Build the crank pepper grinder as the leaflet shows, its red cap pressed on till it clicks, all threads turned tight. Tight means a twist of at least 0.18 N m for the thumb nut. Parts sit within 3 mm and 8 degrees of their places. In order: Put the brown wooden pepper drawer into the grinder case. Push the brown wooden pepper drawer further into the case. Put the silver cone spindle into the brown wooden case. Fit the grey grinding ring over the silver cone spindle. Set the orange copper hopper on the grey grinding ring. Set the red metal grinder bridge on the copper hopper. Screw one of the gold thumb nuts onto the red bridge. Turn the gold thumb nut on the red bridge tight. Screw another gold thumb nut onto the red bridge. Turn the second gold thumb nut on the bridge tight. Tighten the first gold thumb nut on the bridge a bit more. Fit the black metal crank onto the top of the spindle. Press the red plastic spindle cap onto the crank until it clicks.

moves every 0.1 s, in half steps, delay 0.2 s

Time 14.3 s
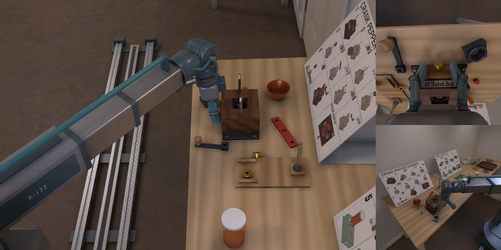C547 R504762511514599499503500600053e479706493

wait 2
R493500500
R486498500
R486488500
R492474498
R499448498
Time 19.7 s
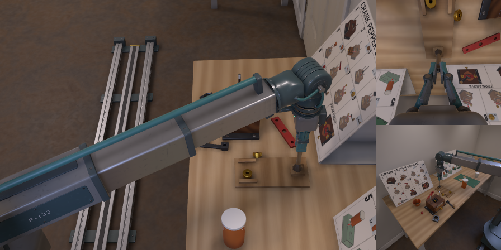C547 R557740458500600500504500600007e534686448

R465420552500534500500
R455412569500540500500
R446408580500542500500
R440410586501542502500
R438412590501542502500
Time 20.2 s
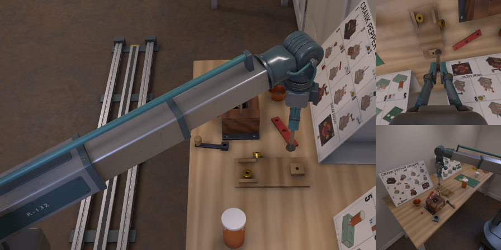C547 R550724468501600500527500596007e527672457

R437416596501542502500
R435426600500544500500
R431434602500546500500
R430452603500546500500
R430472603501548502500
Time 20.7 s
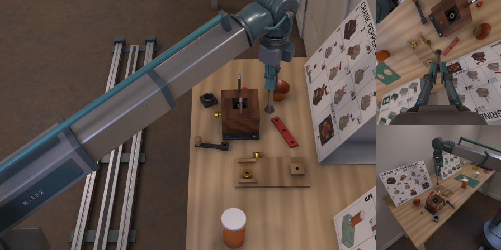C547 R535707490500600500558500581007e516657475

R435510597501548502500
R443548587500546500500
R457580565500538500500
R472594541500528500500
R486584522500518500500
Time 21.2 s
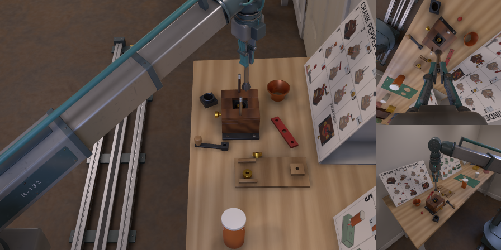C547 R524711507500600500579500561007e505660492

R494562509
R498536504
hold
hold
hold
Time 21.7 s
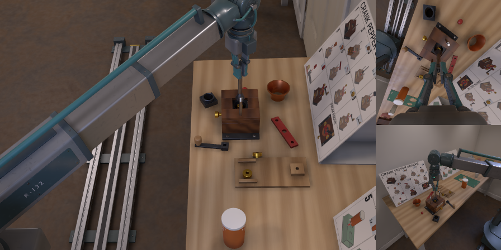C547 R522723510500600499584500554007e503671494

hold
R500508500
R500516500
R500520500
R500518500
R500516500
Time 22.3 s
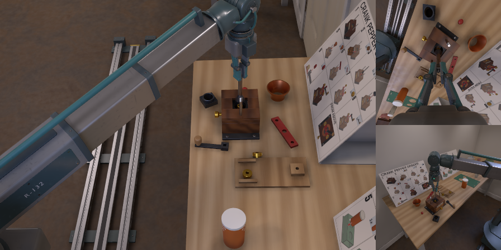C547 R522726510500600500584500555007e503673494

R500514500
hold
hold
hold
hold
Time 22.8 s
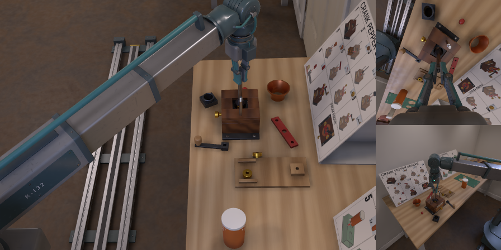C547 R522728510500600500584500555007e503675494

R500506500
R500512500
R500514500
R500512500
hold
R500502500500500500526
hold
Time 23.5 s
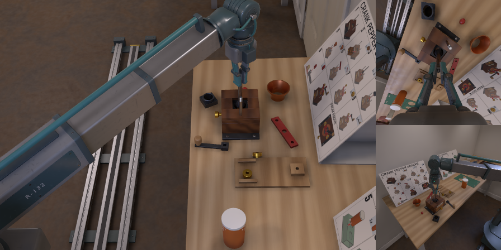C547 R522730510500600500584500555007e503677494

hold
hold
hold
hold
hold
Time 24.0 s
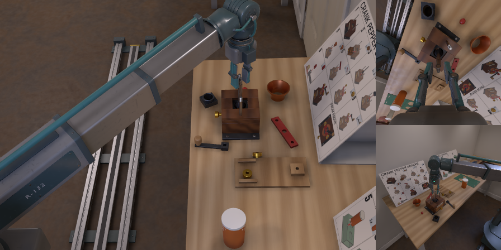C547 R522730510500600500584500555034e503677494

hold
hold
hold
hold
hold
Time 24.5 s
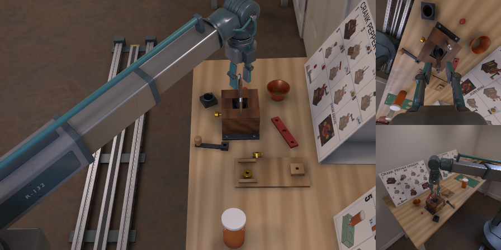C547 R522730510500600500584500555033e503677494

hold
R498490501
R495480503
R481466518500498500500
R463464535500494500522
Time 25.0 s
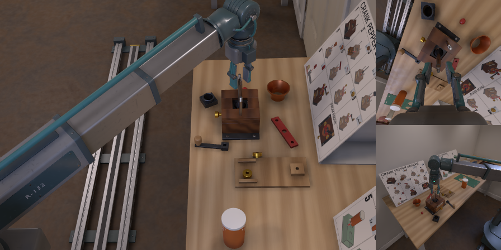C547 R522730510500600500584500555033e503676494

R443486555500492500500
R428518568500490500500
R423552571501490502500
R424572570501492502500
R433586565500492500500
